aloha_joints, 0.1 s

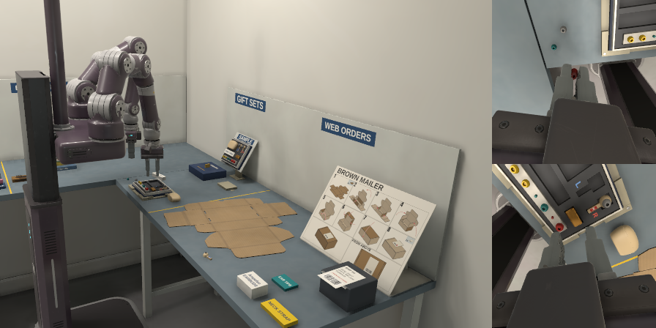R joints -44 26 57 80 0 17 -25, 310 48 104, 0 0 -100, 93 -36 0, 30. L joints 14 44 10 140 3 -13 -35, 280 248 137, -1 1 -100, -31 -95 -1, 9. Torso joints 827. Base. Camera -346 -1752 742, 51 81 -29, 85 -52 4
[0.246, 0.761, 0.170, 2.448, 0.057, -0.232, -0.617, 0.09, -0.760, 0.451, 1.003, 1.396, -0.002, 0.288, -0.437, 0.32, 0.827, 0.000, 0.000, 0.000]

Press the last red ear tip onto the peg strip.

[0.025, 0.813, 0.213, 2.418, 0.013, -0.297, -0.711, 0.07, -0.590, 0.380, 1.040, 1.483, -0.029, 0.239, -0.384, 0.32, 0.827, 0.000, 0.000, 0.000]
